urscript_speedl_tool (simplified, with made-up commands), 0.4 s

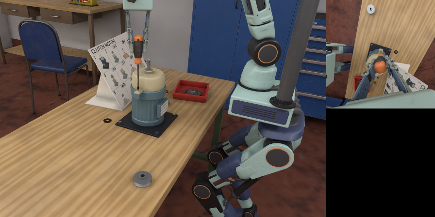R -76 262 958, 1 100 -2, -99 0 -13, 30. Base. Camera 606, 2 46 89, 100 -4 0

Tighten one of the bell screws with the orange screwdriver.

speedl(in_tool([-0.003, 0.005, 0.000, -0.02, -0.01, 2.15]), a=5)
rq_move(213)
set_base([0.000, 0.000, 0.000])
